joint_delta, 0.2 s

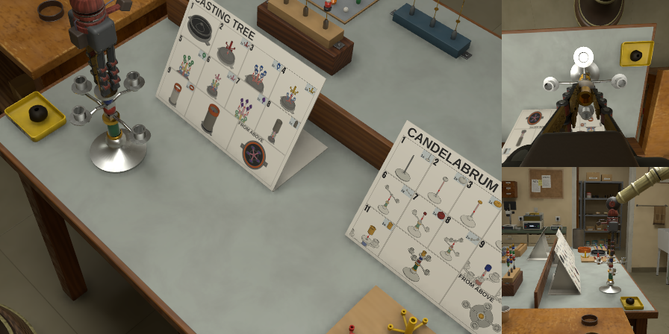R joints 8 12 27 86 0 55 163, 615 -80 242, 0 0 -100, -16 99 0, 26. Torso joints 245. Camera 200 -1184 1382, 37 50 -78, 81 -58 1

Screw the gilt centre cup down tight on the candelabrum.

R502498501502505498524486
